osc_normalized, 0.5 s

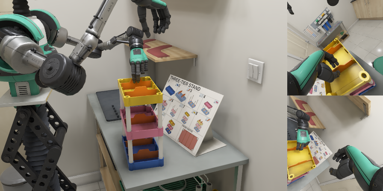R 478 -250 576, 12 11 -99, 75 64 16, 29, tips 15 25 124, 21 69 125, 4 69 125, -12 70 122, -28 72 109. L 437 -17 341, 0 -8 -100, 3 100 -8, 16, tips 15 -31 124, 24 -62 125, 7 -62 125, -10 -41 61, -22 -40 55. Base. Camera 321 -1188 694, 12 93 -34, 99 -14 -4

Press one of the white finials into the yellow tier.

[0.000, 0.000, 0.000, 0.000, 0.000, 0.000, 0.38, 0.000, 0.000, 0.000, 0.000, 0.000, 0.000, 0.000, 0.000, 0.000, 0.000, 0.000, 0.000, 0.000, 0.000, 0.000, -0.001, 0.003, 0.048, 0.000, 0.000, 0.000, 0.61, 0.000, 0.016, 0.000, 0.000, -0.019, 0.000, 0.000, -0.022, 0.000, 0.001, 0.000, 0.018, 0.003, 0.001, 0.018, 0.000, 0.000, 0.000]
